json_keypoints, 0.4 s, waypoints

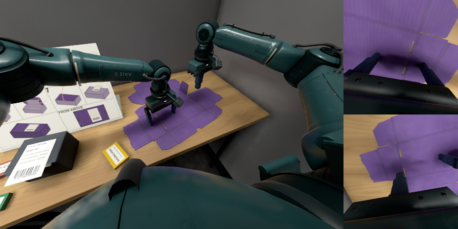R 510 -268 93, 1 -2 -100, -34 94 -2, 0. L 439 -78 15, 1 0 -100, -34 94 0, 110. Base. Head -16 48. Camera 103 -22 397, 65 -19 -74, -28 -96 0
{"right": {"points": [509.5, -266.2, 213.5, 513.8, -277.7, 93.7, 506.9, -258.9, 93.3]}, "left": {"points": [438.3, -77.9, 134.7, 416.8, -16.7, 14.6, 461.1, -139.0, 14.8]}, "base": [0.0, 0.0, 0.000], "head": [-0.286, 0.830]}

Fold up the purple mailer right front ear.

{"right": {"points": [456.2, -345.8, 209.0, 459.4, -357.2, 89.1, 452.6, -338.0, 88.9]}, "left": {"points": [438.5, -77.4, 122.1, 416.7, -16.6, 1.9, 461.0, -138.9, 2.4]}, "base": [0.1, 0.0, 0.000]}
